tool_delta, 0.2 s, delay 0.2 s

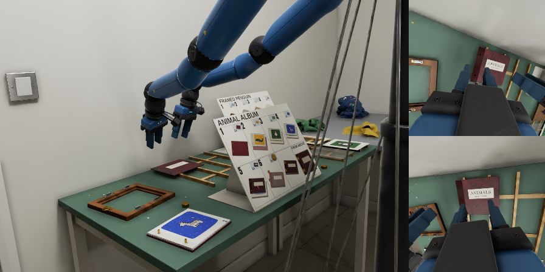R -117 284 1361, -31 95 3, 61 17 77, 50. L -209 285 1248, -16 89 43, 60 -26 76, 33. Base. Camera 433, -1 21 98, 100 5 0

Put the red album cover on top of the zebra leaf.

R501499502500500500500 L501499502500500500500 B520523447
